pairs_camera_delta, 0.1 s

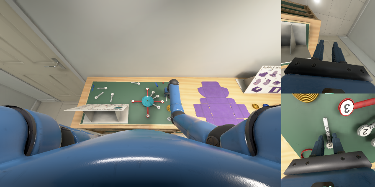R 274 22 976, 0 47 88, -100 -4 2, 28. L -572 189 576, -42 30 86, -91 -13 -40, 28. Base. Head 0 62. Camera 909, 0 -47 -88

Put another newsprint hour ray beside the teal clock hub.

R: position x=+0 y=+7 z=+13 rotation rx=+0.1 ry=+0.0 rz=+0.0 | L: position x=+0 y=+0 z=+0 | base forward=+0 left=+0 turn_left=+0.0
